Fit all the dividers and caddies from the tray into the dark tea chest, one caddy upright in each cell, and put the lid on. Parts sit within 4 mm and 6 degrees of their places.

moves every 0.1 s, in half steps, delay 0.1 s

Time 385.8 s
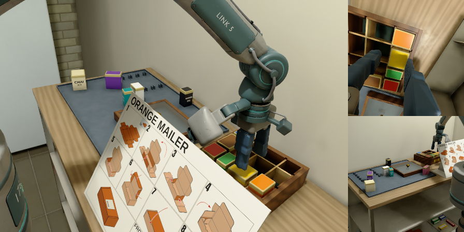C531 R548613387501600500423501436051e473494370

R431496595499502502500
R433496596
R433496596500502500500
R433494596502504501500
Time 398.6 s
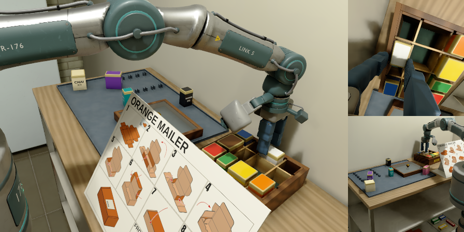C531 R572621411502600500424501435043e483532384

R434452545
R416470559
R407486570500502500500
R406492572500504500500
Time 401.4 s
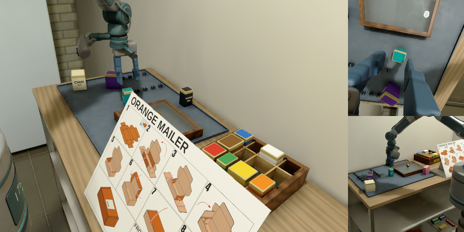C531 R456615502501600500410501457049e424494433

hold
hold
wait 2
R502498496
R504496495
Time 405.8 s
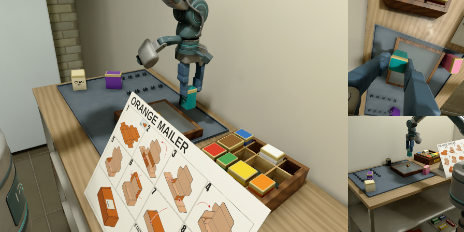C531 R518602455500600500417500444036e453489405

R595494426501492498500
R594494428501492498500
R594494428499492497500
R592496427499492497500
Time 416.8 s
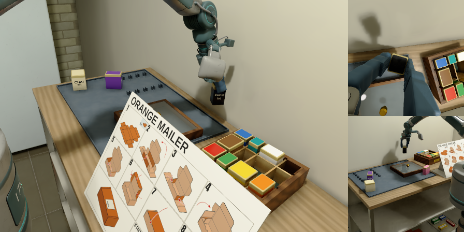C531 R549601463538593504509501400036e457498410

R557494391498556499500
R557494391500556500500
R557494391500556500500
R557494391500556500500
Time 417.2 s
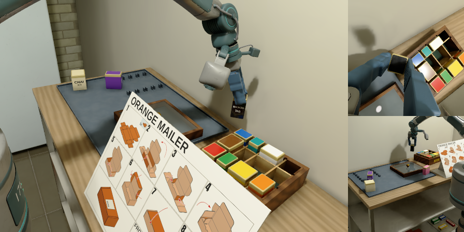C531 R561601441536593489469501405036e463501403

R557496391498556499500
R557494391499552497500
R554496393501548498500
R553496396500538500500
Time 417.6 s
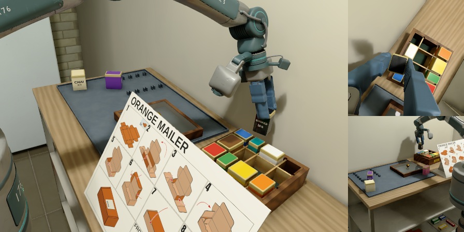C531 R573600419529593476435501424036e471509396

R551498402500526500500
R545504417
R533510434
R520514456
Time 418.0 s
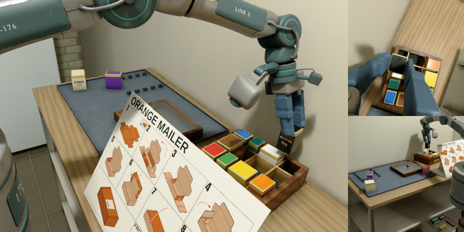C531 R583601400524593473424501435036e479519388

R510518476
R503510493
hold
hold
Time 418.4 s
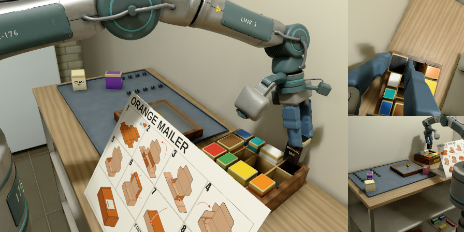C531 R586604395525593473424501435036e481523385

R494496500500502500500
hold
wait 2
R496496498
R496500498
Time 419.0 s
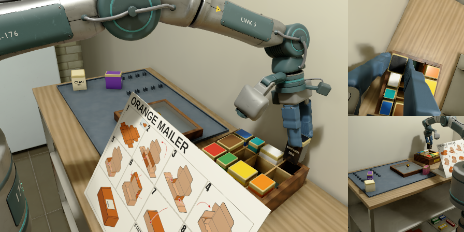C531 R586604396524593472423501436036e481524385

R493506497
R492516499
R494524500
R496530500
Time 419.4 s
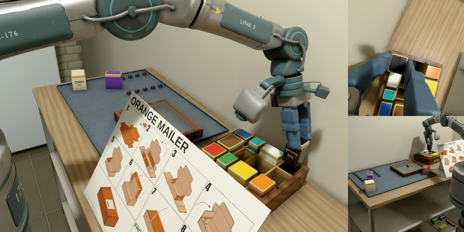C531 R585607395524593472423501436036e481524385

R496530498
R496528498
R496532498
R496536500
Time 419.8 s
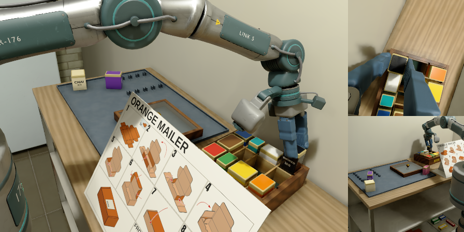C531 R585614395524593472423501436036e482527385

R496540500
R496536500
R496526500
R496514500
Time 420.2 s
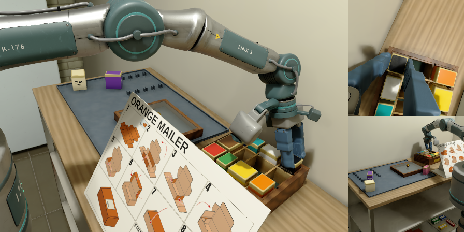C531 R585622395524593472423501436036e483533385

hold
hold
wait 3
R494498500
R491498501
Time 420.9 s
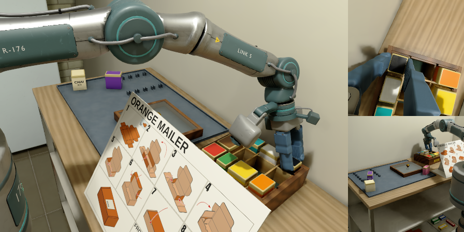C531 R585624396524593472423501436036e483535385

hold
R496494500
hold
R496496498500500500510
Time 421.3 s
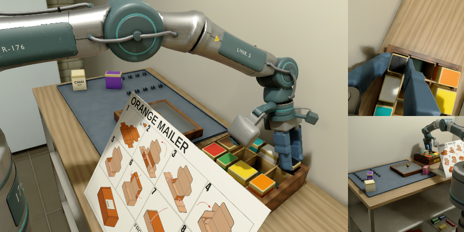C531 R585624396524593472423501436036e483534386

R496496498500500500506
hold
hold
hold
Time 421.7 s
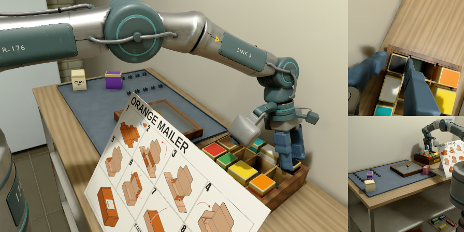C531 R585624396524593472423501436046e483534386

R494482500
R492464499
R481444510
R463442526500500500510
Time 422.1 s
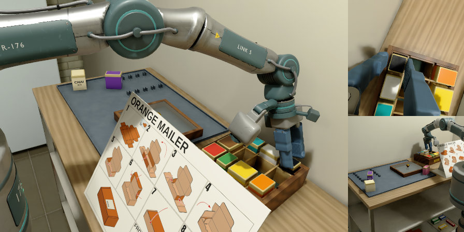C531 R585620396524593472423501436043e482531385

R443452550
R427472570500498500500
R416486578499496502500
R414494579499494502500
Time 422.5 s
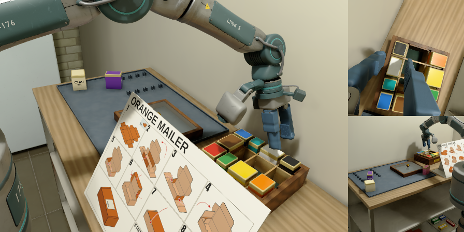C531 R575612405525593473424501435053e477515390

R414496579500492504500
R414496579500490506500
R414496579499486508500
R415498578501482509500
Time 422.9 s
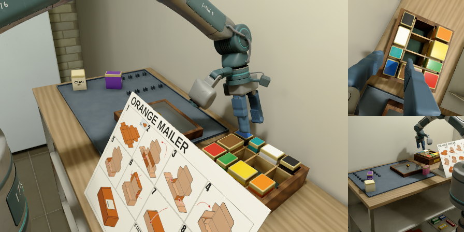C531 R558611422524593474428500431053e468506399

R416498578503480510500
R416496578503480510500
R414498579501482509500
R415496578501482509500
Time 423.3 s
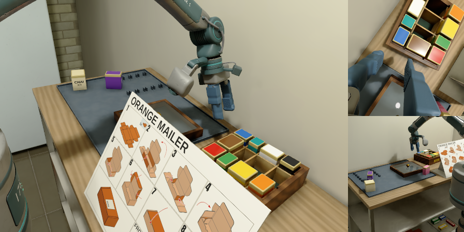C531 R541611439522595477438496422053e460500407

R415498578503480510500
R416496578504480510500
R416496578504480510500
R416496578503480510500
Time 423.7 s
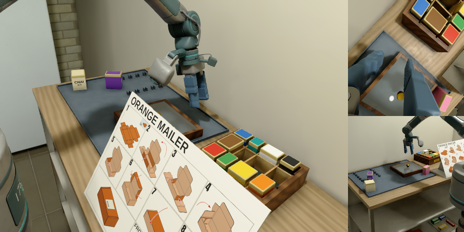C531 R524611456520596481450493414053e452497414

R415498578503480510500
R415498578505480509500
R415498576505482509500
R417496577505482509500
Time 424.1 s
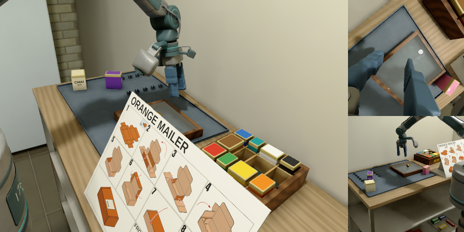C531 R506611473516598486463492407053e444497421

R416498578504480510500
R416496578504480510500
R415496578507482509500
R415496578507482509500
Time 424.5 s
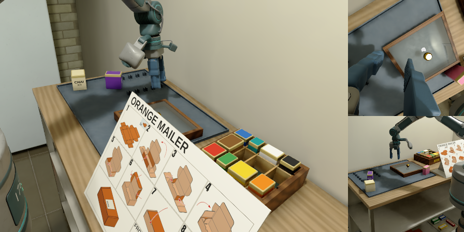C531 R489611490512599490477493403053e436499429

R415498576507480509500
R416498578507480509500
R416496578507482509500
R415496578505484509500
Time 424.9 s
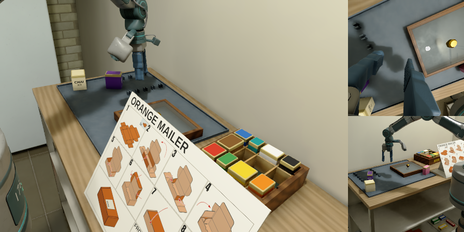C531 R472611507507600496491496401053e429503435

R415496576506486507500
R415498576506490507500
R419498573505494504500
R423500572504496502500
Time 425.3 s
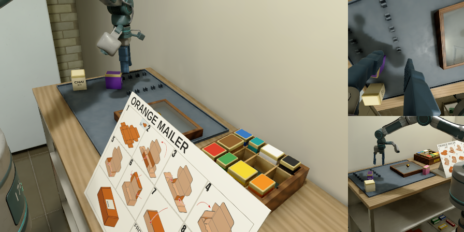C531 R455611524502600499501499400053e421511442

R432506561502498501500
R446512549
R464516531
R479516515
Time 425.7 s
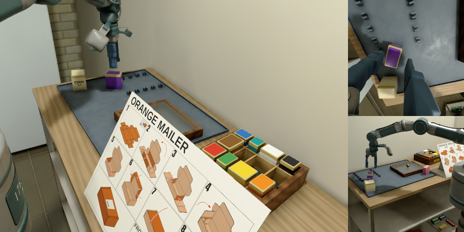C531 R441613538501600500503500400053e414525449

R490510503
hold
hold
R499496497
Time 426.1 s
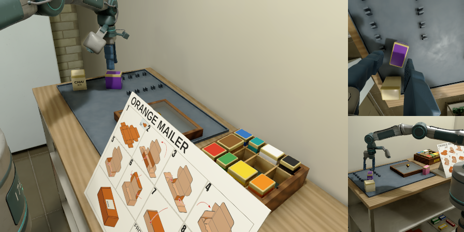C531 R439615540501600500502500400053e413530450

hold
hold
hold
hold
R500496494
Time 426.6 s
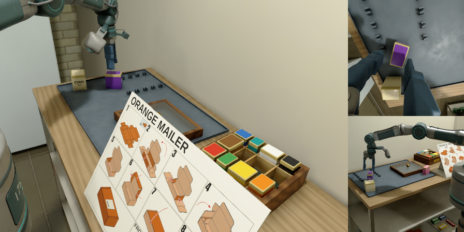C531 R439615541501600500503500400053e413531451

R501496492
R501496492
hold
hold
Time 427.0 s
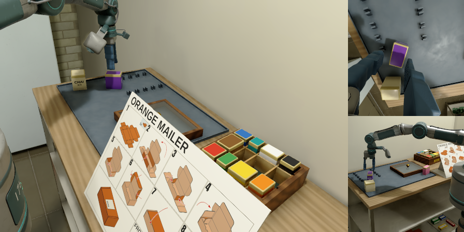C531 R439615540501600500503500400053e413530450

R502512496
R502528496
R502542496
R502542496
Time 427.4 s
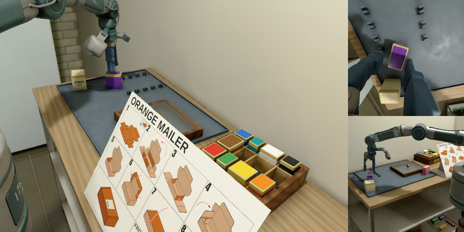C531 R440619540501600500503500400053e414533451

R501536498
R498524499
R497512497
R498502495
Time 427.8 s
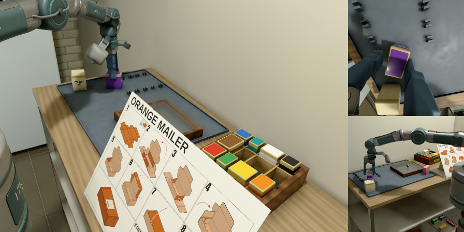C531 R440627541501600500503500400053e414540451

hold
R500494496500498500460
R498496495500498500460
R498496495502500501460
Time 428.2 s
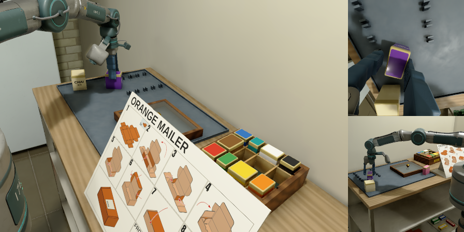C531 R440627541501600500503500400053e414541451

R499496493502500501460
R498496495500500500490
R498496495500500500490
R498496495500500500490
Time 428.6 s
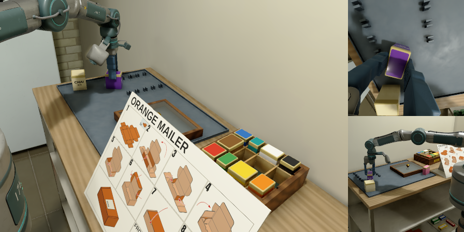C531 R440627541501600500503500400041e414541451

hold
hold
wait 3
R498480495
R498462495
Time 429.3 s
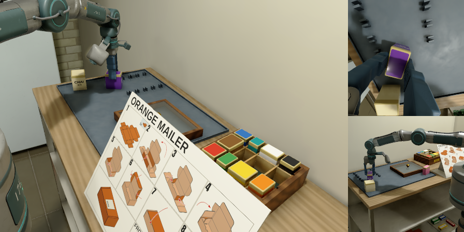C531 R440627541500600500503500400041e414541451

R498438495
R499424493
R505408487
R516404476
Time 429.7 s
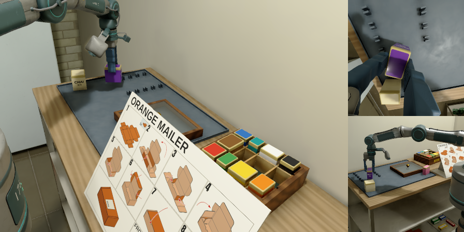C531 R440615541501600500503500400041e414530450

R541426452500504500500
R562456426500508500500
R574482413500514500500
R577490412500520500500
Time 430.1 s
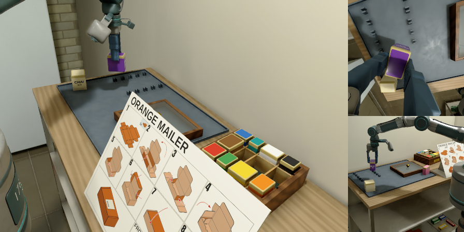C531 R449602530501600501499501400041e419509442

R576496414498530499500
R576494414498538499500
R577494412500544500500
R577494412500550500500
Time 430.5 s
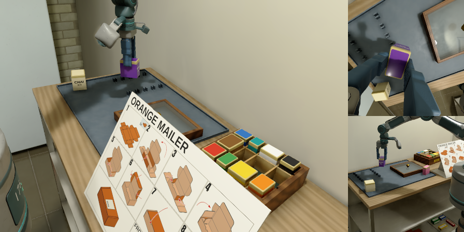C531 R463602515501600501480501402041e425500435

R577494412500554500500
R576496414498554499500
R578496415499552497500
R576496414498552499500
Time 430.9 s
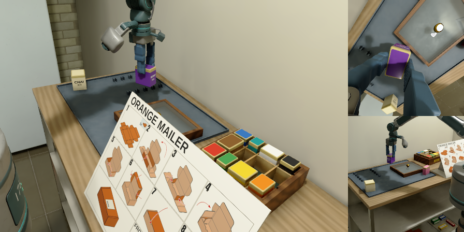C531 R479602497501600501446501416041e433493426

R576494414500552500500
R576494414500554500500
R578494415501554498500
R578496415501554498500
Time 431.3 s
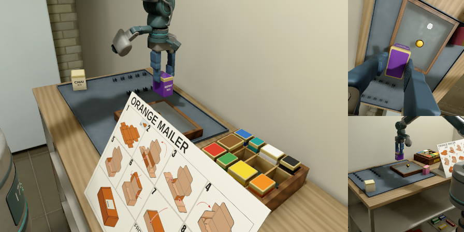C531 R495602479500600500418500442041e441489417

R577496412500552500500
R576496414500552500500
R576496414501552498500
R576496414499554497500
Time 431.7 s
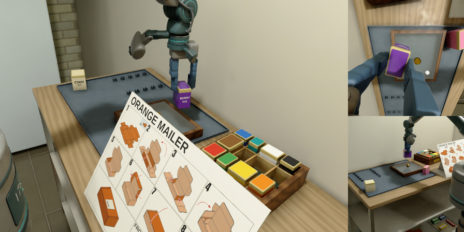C531 R511601462500600501403500477041e449488408

R576496414498554499500
R576496414500554500500
R576498414501552498500
R576494414501552498500
